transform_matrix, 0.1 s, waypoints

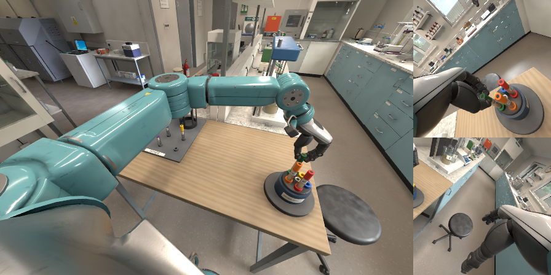R 415 -419 315, 0 0 -100, 100 0 0, 96, tips 15 -12 123, 21 106 124, 4 106 125. L 523 -39 183, 1 -1 -100, -44 90 -1, 8, tips 16 -36 125, 24 -59 126, 6 -59 125. Base. Head 34 42. Camera 123 47 513, 62 42 -67, 56 -83 0
right matrix: -0.001 1.000 0.000 0.415 1.000 0.001 0.000 -0.419 0.000 0.000 -1.000 0.315; gripper: 0.096; thumb: 0.015 -0.012 0.123; index: 0.021 0.106 0.124; middle: 0.004 0.106 0.125
left matrix: -0.897 -0.443 0.005 0.523 -0.443 0.896 -0.011 -0.039 0.000 -0.012 -1.000 0.183; gripper: 0.008; thumb: 0.016 -0.036 0.125; index: 0.024 -0.059 0.126; middle: 0.006 -0.059 0.125
base: 0.000 0.000 0.000
head: 0.592 0.728

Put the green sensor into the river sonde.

right matrix: -0.001 1.000 0.000 0.415 1.000 0.001 -0.001 -0.419 -0.001 0.000 -1.000 0.315
left matrix: -0.897 -0.443 0.006 0.524 -0.443 0.896 -0.011 -0.040 -0.001 -0.013 -1.000 0.176; gripper: 0.000; thumb: 0.017 -0.047 0.121; index: 0.023 -0.052 0.123; middle: 0.006 -0.054 0.123
head: 0.577 0.729
